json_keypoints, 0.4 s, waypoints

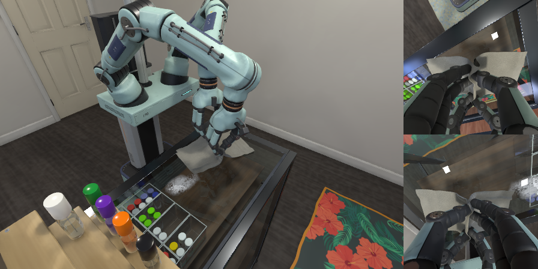R 681 -237 1007, -17 1 -99, -42 -90 6, 0, tips 0 -10 177, 15 8 178, -15 7 179. L 601 -200 1007, 11 -12 -99, 42 90 -6, 0, tips 0 12 177, 15 -7 177, -15 -6 179. Camera 973 -700 1487, -50 61 -61, 78 63 -1
{"right": {"points": [701.4, -237.7, 1125.1, 685.6, -227.5, 1006.2, 677.2, -245.6, 1007.4], "thumb": [0.0, -9.6, 176.9], "index": [15.2, 7.9, 177.7], "middle": [-15.2, 7.2, 179.0]}, "left": {"points": [587.2, -185.0, 1125.2, 605.0, -190.8, 1006.2, 596.5, -208.8, 1007.5], "thumb": [0.0, 12.0, 176.6], "index": [15.2, -6.7, 177.0], "middle": [-15.2, -5.7, 178.5]}}

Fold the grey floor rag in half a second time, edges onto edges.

{"right": {"points": [621.8, -259.1, 1167.7, 610.4, -244.0, 1048.8, 596.3, -258.1, 1050.1], "thumb": [0.0, 3.6, 171.3], "index": [15.2, -0.7, 174.3], "middle": [-15.2, -4.1, 174.2]}, "left": {"points": [534.8, -170.8, 1167.7, 549.9, -182.5, 1048.8, 535.8, -196.6, 1050.0], "thumb": [0.0, -0.3, 171.2], "index": [15.2, -0.1, 173.7], "middle": [-15.2, 5.5, 173.8]}}
